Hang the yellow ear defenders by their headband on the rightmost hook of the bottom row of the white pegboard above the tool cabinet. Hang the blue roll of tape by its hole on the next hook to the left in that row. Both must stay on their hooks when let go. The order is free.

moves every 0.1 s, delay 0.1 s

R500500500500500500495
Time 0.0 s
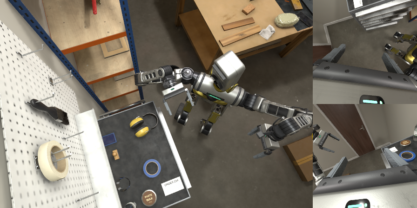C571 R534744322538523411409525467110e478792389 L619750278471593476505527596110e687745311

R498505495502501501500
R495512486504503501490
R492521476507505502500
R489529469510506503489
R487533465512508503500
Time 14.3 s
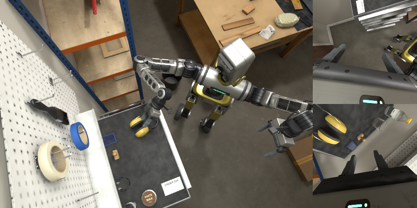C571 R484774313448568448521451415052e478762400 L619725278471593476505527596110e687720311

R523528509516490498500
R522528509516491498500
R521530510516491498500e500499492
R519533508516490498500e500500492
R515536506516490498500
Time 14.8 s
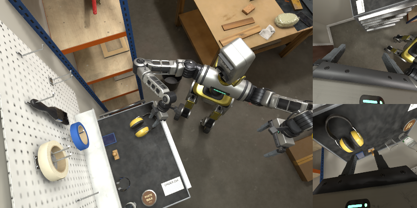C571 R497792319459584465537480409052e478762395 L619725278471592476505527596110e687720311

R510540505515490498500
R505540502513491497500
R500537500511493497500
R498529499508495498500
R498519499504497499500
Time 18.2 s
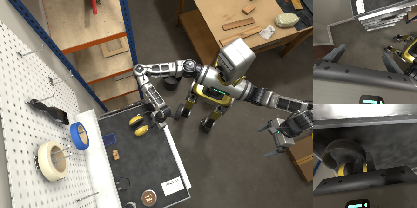C571 R496819318469593480549497413010e477770392 L619725278471593476505527596110e687720311

R486456501493512501500
R483466502491515500500
R482475502490516500500
R481478502490516501500
R481479502490516501500
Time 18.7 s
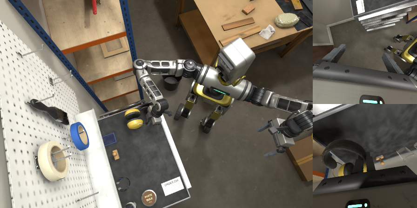C571 R487801319463589474524482405010e477767397 L619725278471593476505527596110e687720311

R482479502490516500500
R482479502490516500500
R481479502491516501500
R481479502491516501500
R482479503490516500500
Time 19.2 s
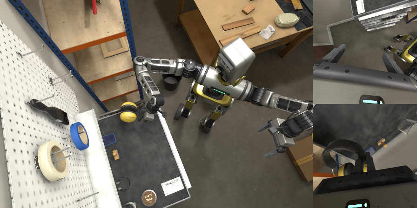C571 R477790320454584471495465407010e477765401 L619725278471593476505527596110e687720311

R483479504489516500500
R484478504489515500500
R485478505489515500500
R485479506489515500500
R485479506488514499500
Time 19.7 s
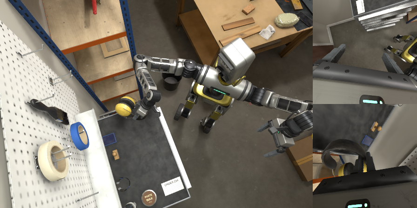C571 R469780323447579468471448420010e478765403 L619725278471592476505527596110e687720311

R486479507488513499500
R487478507487513499500
R487479507487513499500e502495507
R487479508487513498500
R487478509487513498500
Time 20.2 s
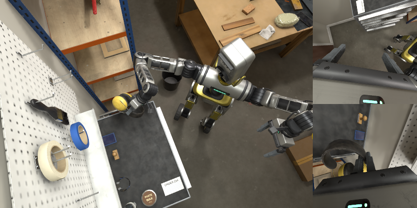C571 R461769326441572464451432445010e478764407 L619725277471593476505527596110e687720311

R487478508488513499500
R487479508487513499500
R488479508487513498500
R488479510487513498500
R488478511486513498500
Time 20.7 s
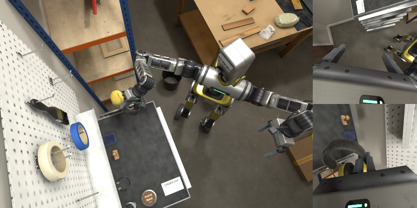C571 R454757331434565462439424477010e479763410 L619725278471592476505527596110e687720311

R488478512486512498500
R488478513486511498500
R489479515485511497500
R489479516485510497500
R489478517485510497500
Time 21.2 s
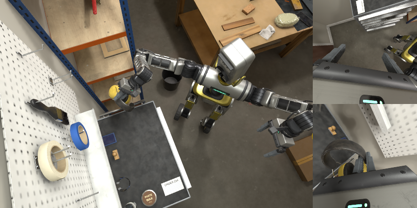C571 R448746338429557460434426513010e479763413 L619725278471593476505527596110e687720311

R489478517484510497500 L500500500
R490479517484509497500
R489478518484509498500
R489478518484510497500
R490479518484510497500
